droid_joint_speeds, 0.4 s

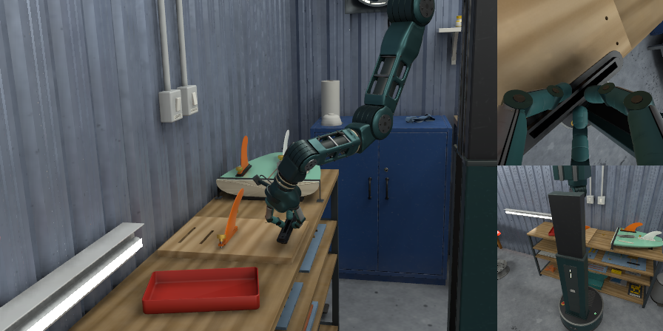R joints -48 21 65 -35 -74 -163, 415 200 80, -3 -57 -82, -89 -36 28, 20, tips 0 -20 153, 13 7 150, -18 10 153. Torso joints 835. Base. Camera 202 1680 587, 21 -95 -22, -98 -20 -4

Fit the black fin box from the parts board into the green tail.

[0.00, -0.01, 0.11, 0.01, -0.08, -0.06, 0.97, 0.000, 0.000, 0.000, 0.000, 0.000, 0.000, 0.000, 0.000, 0.000, 0.000, 0.000, 0.000, 0.000]
